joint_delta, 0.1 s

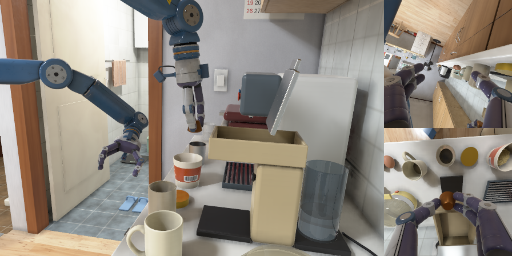R joints 147 11 79 -16 -60 -44, 621 -325 272, 11 -10 -99, 71 70 0, 22, tips 0 -22 145, 12 18 146, -12 17 146. L joints 97 -11 46 54 -94 149, 533 -45 79, -57 -71 -41, 82 -50 -27, 91, tips 0 55 146, 12 -54 146, -12 -53 146. Torso joints 748. Camera 246 -855 418, 56 80 -24, 82 -57 3

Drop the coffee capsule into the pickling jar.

R510484604504582529485t500509497i500494498m500493498 L500500498500501501499t500500499i500500500m500500500
